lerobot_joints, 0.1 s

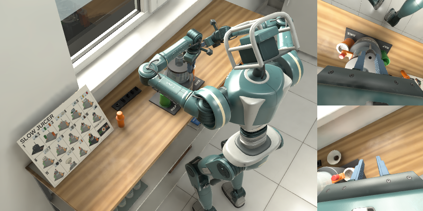R joints 90 47 -95 115 -129 70 70, 542 -166 994, 64 5 -77, 9 -100 1, 36. L joints 92 22 -83 104 -86 97 -70, 404 35 1021, 0 0 -100, -46 89 0, 28. Torso joints 400. Base. Camera -565 865 2271, 53 -34 -78, -55 -84 0
{"right_j1.pos": 90.3, "right_j2.pos": 47.4, "right_j3.pos": -94.6, "right_j4.pos": 114.6, "right_j5.pos": -129.1, "right_j6.pos": 69.7, "right_j7.pos": 70.3, "right_grip.pos": 33, "left_j1.pos": 92.1, "left_j2.pos": 22.2, "left_j3.pos": -82.5, "left_j4.pos": 104.3, "left_j5.pos": -86.3, "left_j6.pos": 97.3, "left_j7.pos": -70.4, "left_grip.pos": 25, "t1.pos": 400.3, "forward.pos": 0.0, "left.pos": 0.0, "turn_left.pos": 0.0}

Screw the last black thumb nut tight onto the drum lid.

{"right_j1.pos": 90.3, "right_j2.pos": 47.4, "right_j3.pos": -94.6, "right_j4.pos": 114.6, "right_j5.pos": -129.1, "right_j6.pos": 69.8, "right_j7.pos": 70.3, "right_grip.pos": 33, "left_j1.pos": 91.8, "left_j2.pos": 22.1, "left_j3.pos": -82.2, "left_j4.pos": 104.2, "left_j5.pos": -86.5, "left_j6.pos": 97.6, "left_j7.pos": -81.3, "left_grip.pos": 0, "t1.pos": 400.3, "forward.pos": 0.0, "left.pos": 0.0, "turn_left.pos": 0.0}
